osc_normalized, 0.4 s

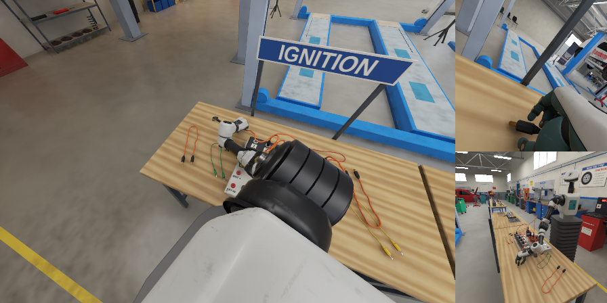R 381 -641 26, 4 -34 -94, -6 -94 34, 17, tips 15 25 124, 16 69 125, 6 44 74, -10 40 66, -22 39 59. Base. Head -52 55. Camera 35 -62 736, 35 -45 -82, -79 -61 0

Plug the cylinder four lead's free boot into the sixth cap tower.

[0.008, -0.003, 0.000, 0.000, 0.000, 0.000, 0.77, -0.003, 0.024, 0.000, -0.002, -0.027, 0.000, 0.000, 0.000, 0.000, 0.000, 0.000, 0.000, 0.000, 0.000, 0.000, 0.000, 0.000, 0.000, 0.000, 0.000]
